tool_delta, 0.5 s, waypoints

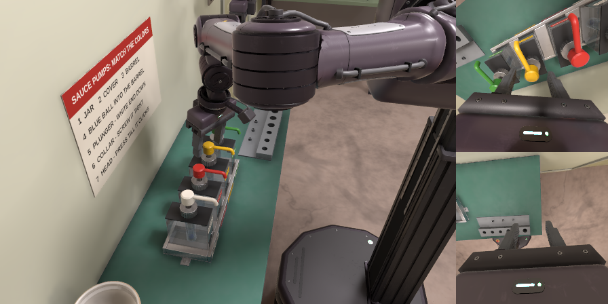R 38 443 1117, 0 100 0, 21 0 98, 51. L -47 532 679, -13 99 11, -67 0 -75, 60. Base. Camera 1434, 0 63 77, 100 0 0

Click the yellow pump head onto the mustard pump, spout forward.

R500500500 L480517446503502518500 B500500500
